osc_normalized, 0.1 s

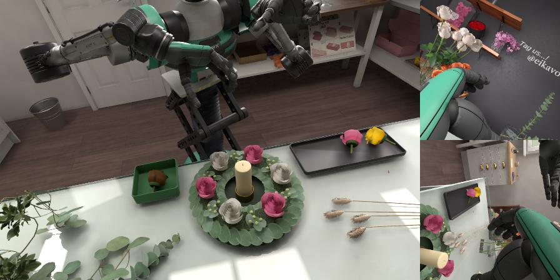R 456 -214 1129, 65 1 -76, 2 100 3, 74, tips 15 2 125, 21 92 126, 4 91 125, -13 92 122, -27 90 109. L 487 -40 1256, 54 -84 -9, -80 -47 -37, 96, tips 15 12 123, 21 -106 124, 4 -106 125, -13 -107 122, -28 -104 102. Camera 892 -459 1428, -68 34 -66, 54 83 -13

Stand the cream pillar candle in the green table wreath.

done
